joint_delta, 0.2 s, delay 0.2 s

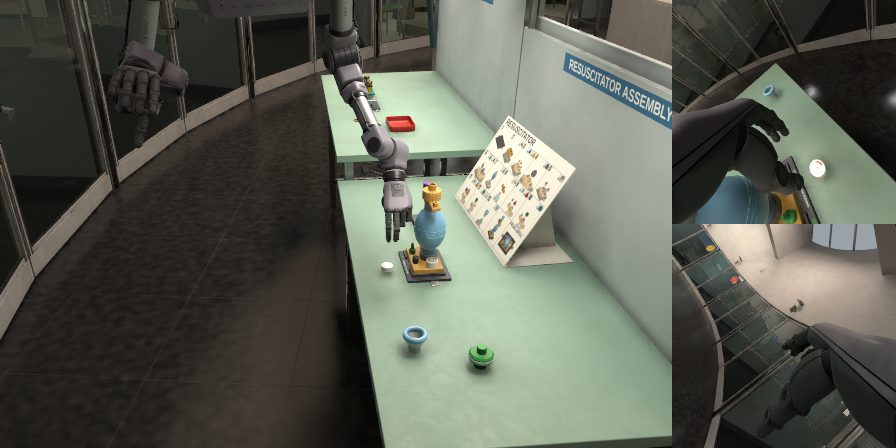R joints -20 14 135 -23 -35 16, 450 -344 611, 69 -31 -65, 71 12 69, 96, tips 15 -12 123, 26 105 124, 5 106 125, -16 106 122, -40 102 103. L joints -33 10 87 45 -24 -51, 184 289 136, -1 0 -100, -93 37 1, 59, tips 15 -10 125, 24 -84 125, 5 -84 125, -11 -40 66, -27 -38 59. Torso joints 783. Base. Camera 1490 -433 916, -82 35 -45, 40 91 -2

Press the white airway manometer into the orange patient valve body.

R502501505504494496500t500500500 L496500508492499509500t500500500i500500500m500500500r500500500l500500500 T492 B500500500
